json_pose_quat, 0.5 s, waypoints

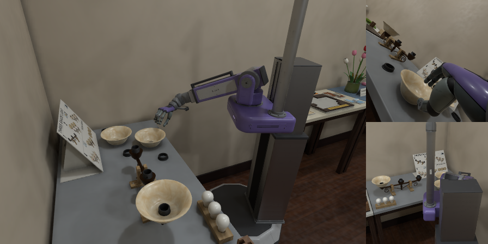R 546 -67 97, 36 48 -80, 48 64 60, 40, tips 15 20 122, 21 75 123, 4 75 123, -13 76 120, -28 77 107. Base. Camera 447 1177 726, -2 -90 -44, -100 2 1
{"arm": {"position": [0.546, -0.067, 0.097], "rotation": [0.100, 0.302, 0.900, 0.299], "gripper": 0.040, "thumb": [0.015, 0.020, 0.122], "index": [0.021, 0.075, 0.123], "middle": [0.004, 0.075, 0.123], "ring": [-0.013, 0.076, 0.120], "little": [-0.028, 0.077, 0.107]}, "base": [0.000, 0.000, 0.000]}

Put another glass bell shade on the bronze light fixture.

{"arm": {"position": [0.556, -0.053, 0.070], "gripper": 0.031, "thumb": [0.015, 0.025, 0.122], "index": [0.021, 0.071, 0.123], "middle": [0.004, 0.070, 0.123], "ring": [-0.013, 0.070, 0.120], "little": [-0.028, 0.073, 0.107]}}
